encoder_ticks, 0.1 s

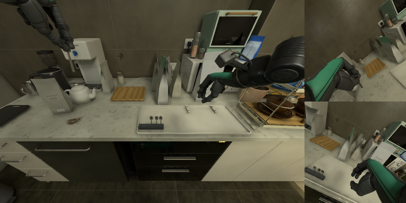R joints 119 77 -94 132 73 -67 65, 463 -196 253, 15 21 -97, 99 -3 14, 12, tips 15 34 123, 23 60 124, 6 61 124, -10 40 65, -21 39 59. L joints 109 66 -51 124 73 -96 51, 439 227 437, 37 0 -93, -93 1 -37, 0, tips 15 -40 124, 24 -50 125, 5 -52 125, -10 -42 56, -22 -42 51. Torso joints 262. Base. Head 0 30. Camera 138 0 472, 81 0 -59, 0 -100 0
3402,2925,982,3548,2877,1284,2789,12,15,34,123,23,60,124,6,61,124,-10,40,65,-21,39,59,3288,2798,1466,3458,2882,959,2623,0,15,-40,124,24,-50,125,5,-52,125,-10,-42,56,-22,-42,51,262,0,0,2048,2049,2387

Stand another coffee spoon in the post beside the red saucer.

3356,2838,935,3532,2779,1341,2910,21,15,28,124,24,65,125,6,65,125,-10,40,66,-21,39,59,3287,2798,1466,3458,2882,961,2623,0,17,-55,118,21,-41,122,5,-46,122,-11,-43,56,-21,-41,51,263,0,0,2048,2049,2387
